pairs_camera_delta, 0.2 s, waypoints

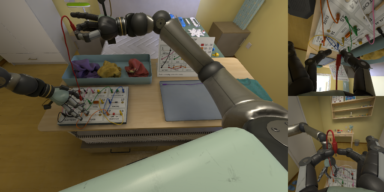R -241 -225 390, -97 20 -15, -25 -79 56, 5, tips 0 -13 129, 23 83 143, 0 9 130, -23 82 143. L -339 28 607, 44 30 84, -49 -71 51, 23, tips 0 21 145, 23 -103 129, 0 -19 146, -23 -103 129. Base. Head -19 54. Camera 685, 0 -58 -81

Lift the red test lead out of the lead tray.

R: position x=-1 y=+3 z=+5 rotation rx=+0.8 ry=+0.3 rz=-0.1 grip=-4 thumb thumb_x=+0 thumb_y=+2 thumb_z=-1 index index_x=+0 index_y=+1 index_z=+0 middle middle_x=+0 middle_y=-4 middle_z=-2 ring ring_x=+0 ring_y=+0 ring_z=+0 | L: position x=-1 y=+0 z=+0 rotation rx=+0.2 ry=-0.1 rz=-0.1 grip=+1 thumb thumb_x=+0 thumb_y=+0 thumb_z=+0 index index_x=+0 index_y=-1 index_z=-1 middle middle_x=+0 middle_y=+0 middle_z=+0 ring ring_x=+0 ring_y=+0 ring_z=+0 | base forward=+0 left=-1 turn_left=+0.1 | head pan=+0.1 tilt=+0.0
